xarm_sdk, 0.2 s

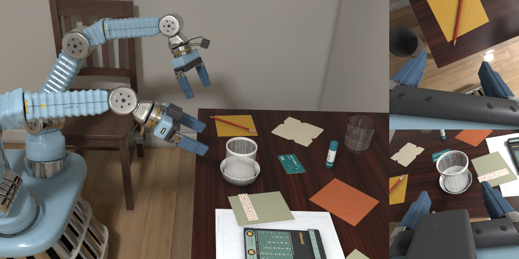R 649 -208 128, 86 6 -50, 7 -100 0, 94. L 634 133 95, 40 -25 -88, -52 -85 1, 94. Camera 655 -1083 717, -2 84 -54, 100 3 1
right.set_servo_cartesian([648.8, -208.2, 128.3, -179.9, -60.0, 4.0])
right.set_gripper_position(849)
left.set_servo_cartesian([634.4, 132.5, 94.9, 179.6, -27.9, -31.3])
left.set_gripper_position(846)

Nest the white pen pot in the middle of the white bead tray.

finish()
